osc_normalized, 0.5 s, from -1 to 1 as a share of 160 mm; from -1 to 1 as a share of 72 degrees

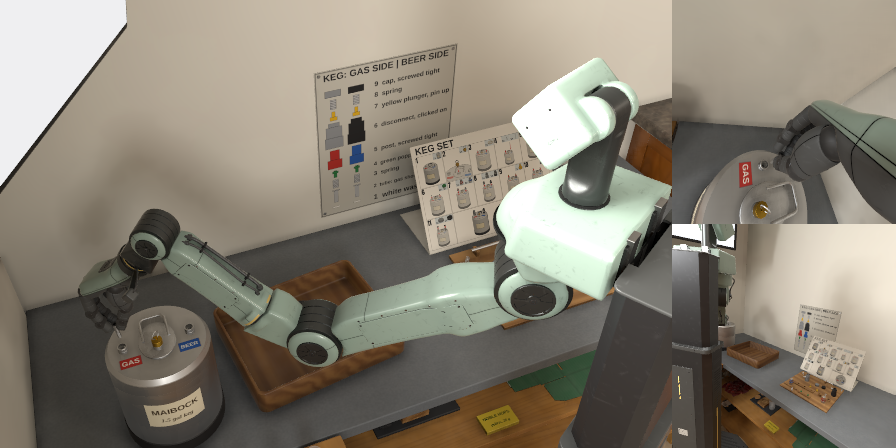R 733 380 1084, 0 0 -100, 90 43 0, 3, tips 20 45 148, 31 67 150, 7 67 149, -14 52 67. Base. Camera -234 819 2115, 51 -58 -64, -76 -64 -3

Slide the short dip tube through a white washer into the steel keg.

[-0.018, 0.005, -0.132, 0.034, -0.037, 0.000, 1.00, 0.000, 0.000, 0.000, 0.000, 0.000, 0.000, 0.000, 0.000, 0.000, 0.000, 0.000, 0.000, 0.000, 0.000, 0.000]
